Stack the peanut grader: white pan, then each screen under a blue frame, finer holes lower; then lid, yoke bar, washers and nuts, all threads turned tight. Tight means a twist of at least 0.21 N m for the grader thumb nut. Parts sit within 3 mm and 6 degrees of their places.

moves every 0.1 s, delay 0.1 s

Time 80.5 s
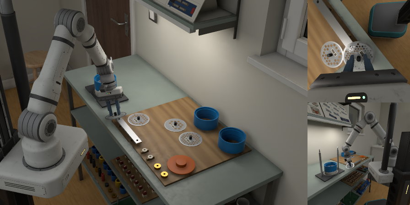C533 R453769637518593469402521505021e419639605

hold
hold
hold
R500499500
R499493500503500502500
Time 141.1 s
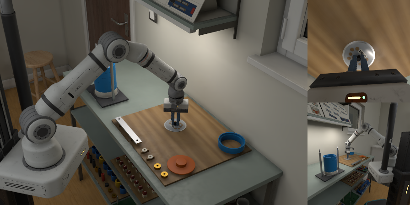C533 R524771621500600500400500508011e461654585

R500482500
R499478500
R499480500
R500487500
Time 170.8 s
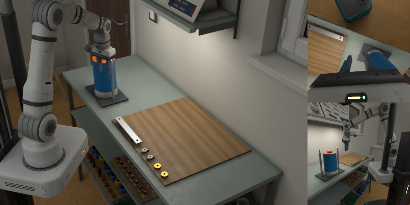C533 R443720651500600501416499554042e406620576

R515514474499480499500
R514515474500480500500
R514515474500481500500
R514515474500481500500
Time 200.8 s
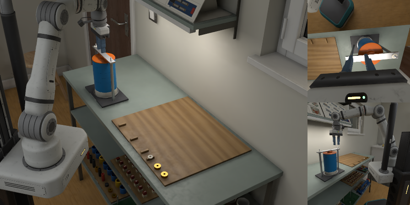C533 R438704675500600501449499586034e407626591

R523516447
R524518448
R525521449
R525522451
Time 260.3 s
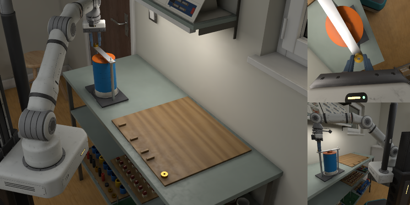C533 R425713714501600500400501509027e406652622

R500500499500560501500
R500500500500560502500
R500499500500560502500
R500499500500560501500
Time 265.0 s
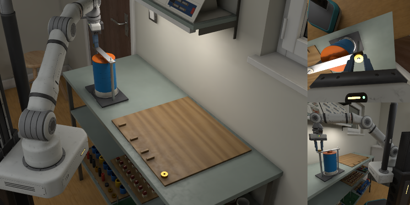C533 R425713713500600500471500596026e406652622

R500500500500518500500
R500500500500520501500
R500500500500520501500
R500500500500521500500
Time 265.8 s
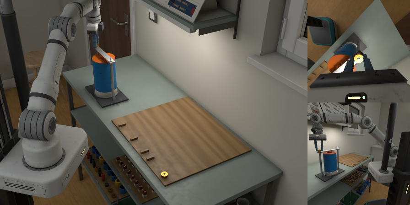C533 R425713713500600500510500599027e406652622

hold
hold
hold
R500500500500508500500
R500500500500515500500
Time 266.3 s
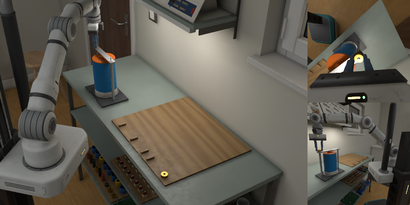C533 R425713713500600500506500600026e406652622

R500500500500513500500
hold
hold
R500500500501502500510
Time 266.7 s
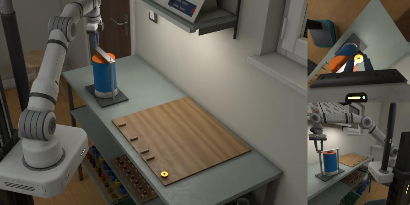C533 R425713713500600500518500598027e406652622

R500500500501502500508
hold
hold
R500498500
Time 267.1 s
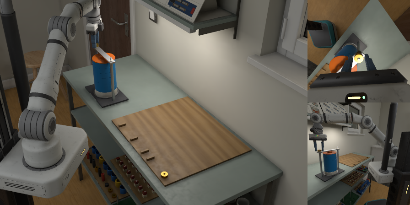C533 R425713713500600500520499598037e406652622

R500487499
R501477497500500500507
R505474488
R509480477
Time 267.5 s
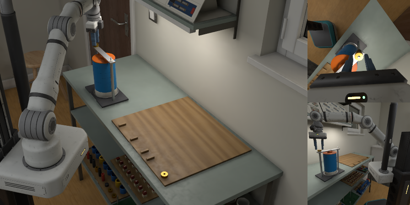C533 R425709713501600501520499598038e406651621

R515486463
R519490453
R521495447
R522498446
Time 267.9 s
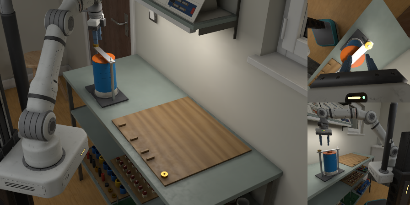C533 R430703700500600501520499598042e407639610

R522500446
R522501447
R522503447499498500500
R522505447499497500500
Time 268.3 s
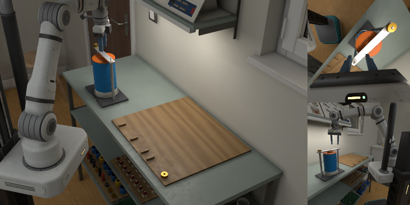C533 R439702679500600501520499598042e408627592

R522507447499496500500
R523509447499496500500
R523513449499496500500
R523516450500495499500
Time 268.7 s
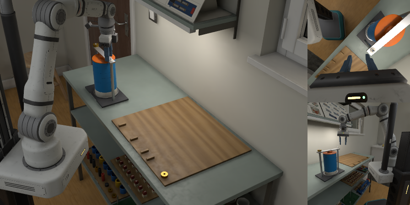C533 R448705657500600500515500599042e407620577

R524518451500495499500
R524519451499496499500
R524520452499496500500
R524520452499496500500
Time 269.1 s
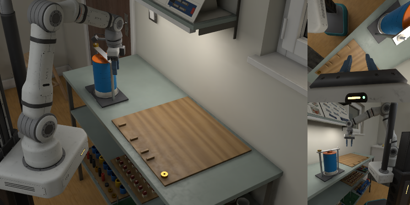C533 R458712637500600501509499600042e407617567

R524520452500496500500
R524520452500496499500
R525521452499495499500
R525520452499495499500
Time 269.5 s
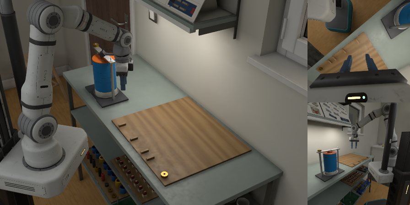C533 R467721618500600501503499600042e408616561

R524521452499496500500
R524520452499496500500
R524520451499496499500
R525521451500496499500
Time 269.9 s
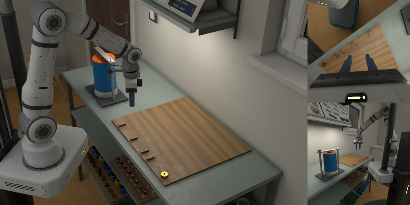C533 R477729599499600500496500600042e412617558

R525521452500496499500
R525521452499495500500
R525521452499495500500
R525521452499496499500
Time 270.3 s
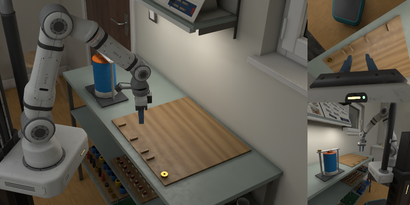C533 R488738577499600501489499599042e422619554

R525521452499497499500
R525521452499497499500
R525522452
R525523452499499500500
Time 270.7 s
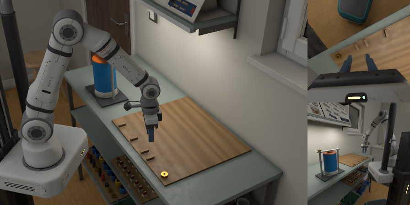C533 R496746560500600501485499599042e430622551

R524524453
R523524455
R520522463
R515518472
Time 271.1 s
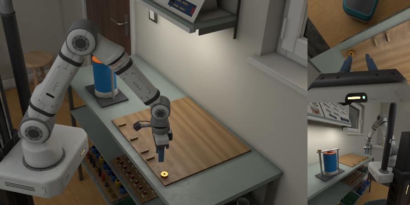C533 R506755542499600501484499599042e443628543

R509511485
hold
hold
hold
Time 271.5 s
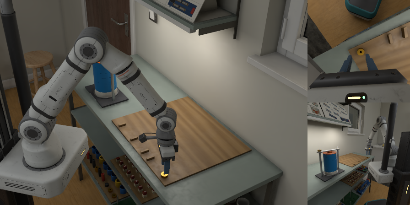C533 R510760534500600500484500599042e448632540

hold
hold
hold
R498508503
R497516505
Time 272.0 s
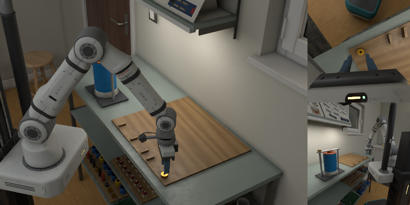C533 R510760534500600500484500599042e448631540

R497522505
R499522504
R499519502
R500514501
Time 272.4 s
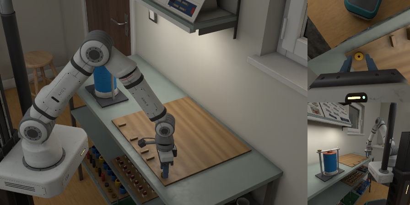C533 R509769536500600500484500599042e453635540

hold
R500502500
hold
R500500500500500499460
R500500500500500500460
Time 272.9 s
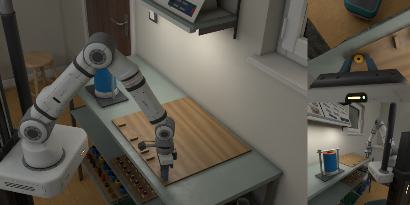C533 R509772536500600500484500599042e455637540

R500499500500500500460
R500499500
hold
hold
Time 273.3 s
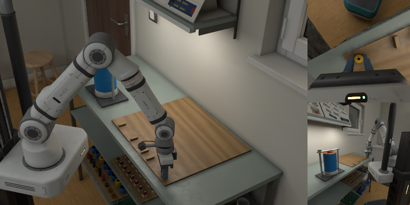C533 R509772536500600500484500599027e455636540

R500495500
R500486500
R500479500
R499478500
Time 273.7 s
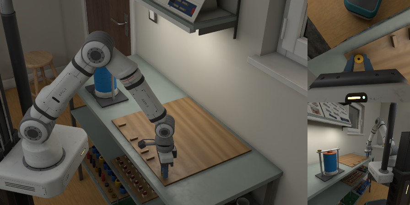C533 R509768536500600500484500599026e454635541

R500483500
hold
hold
hold
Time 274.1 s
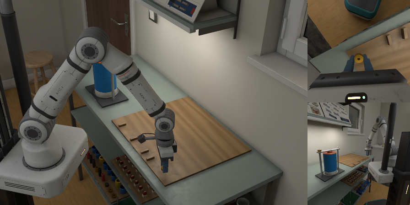C533 R509763536500600500484500599026e449632541

hold
R494491512
R489483525500499500500
R483475538500497500500
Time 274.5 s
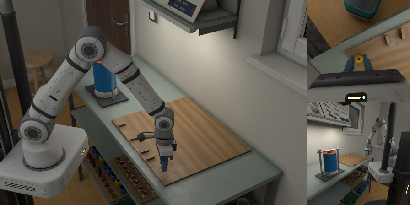C533 R508761539500600500484500599026e448631541

R480474544500496500500
R478473548501495500500
R477474550501495500500
R478473550501494500500
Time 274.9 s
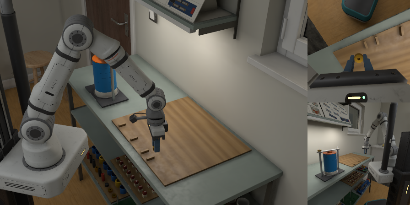C533 R500751556501600500478500598026e437625549

R478474550500494501500
R478474550500494501500
R478475550501495501500
R478474550501495500500
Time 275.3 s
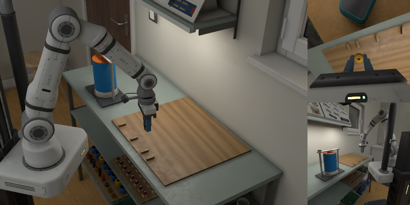C533 R491740576500600499471501596026e425620555

R478474549501495500500
R478474550501494501500
R478474550501494501500
R478475550501494501500
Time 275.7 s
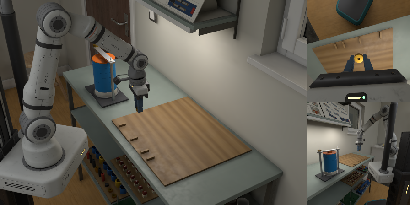C533 R482730596500600500464500593026e416617558

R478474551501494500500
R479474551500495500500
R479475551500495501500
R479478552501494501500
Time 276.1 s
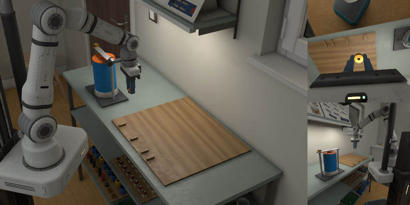C533 R472719618501600499456501590026e411617563

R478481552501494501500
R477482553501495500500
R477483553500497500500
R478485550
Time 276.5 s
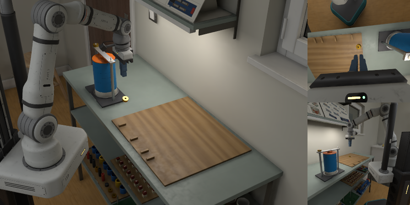C533 R463711639501600500450501587000e410619570

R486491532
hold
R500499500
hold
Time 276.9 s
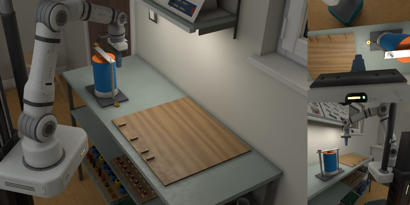C533 R459709647500600500450501587000e410620574

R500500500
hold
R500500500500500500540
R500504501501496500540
